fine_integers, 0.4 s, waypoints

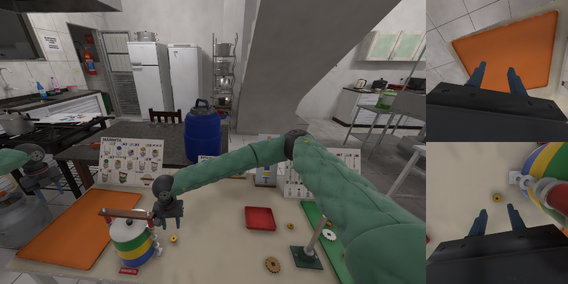R 617 55 104, -1 0 -100, 13 99 0, 44. L 820 557 181, -1 0 -100, 66 -75 0, 48. Base. Camera 154 -15 717, 87 -20 -46, -22 -98 1
61692,5473,10364,-2048,-31296,-26,4405,81960,55746,18115,-29369,-11131,87,4784,0,0,0

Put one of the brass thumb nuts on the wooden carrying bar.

61816,5470,1737,-2113,-31315,-44,4405,81954,55753,18109,-29370,-11132,89,4784,-3,0,3
